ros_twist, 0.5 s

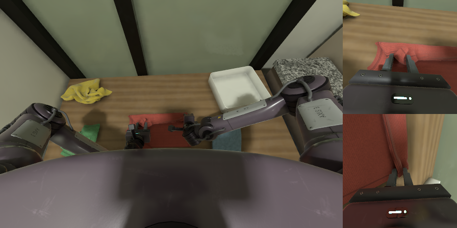R 421 -82 24, 67 2 -74, 74 3 67, 17. L 384 159 32, 82 3 -58, 3 -100 -1, 35. Base. Head 0 64. Camera 116 1 724, 43 0 -90, 0 -100 0

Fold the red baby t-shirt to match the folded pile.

right_twist: {linear: {x: -0.057, y: 0.001, z: 0.026}, angular: {x: 0.00, y: 0.13, z: 0.01}}
right_gripper: {position: 0.018}
left_twist: {linear: {x: -0.060, y: 0.000, z: 0.047}, angular: {x: -0.01, y: 0.21, z: -0.05}}
left_gripper: {position: 0.035}
cmd_vel: {linear: {x: 0.000, y: 0.000}, angular: {z: 0.000}}
head: {pan: 0.00, tilt: 0.00}
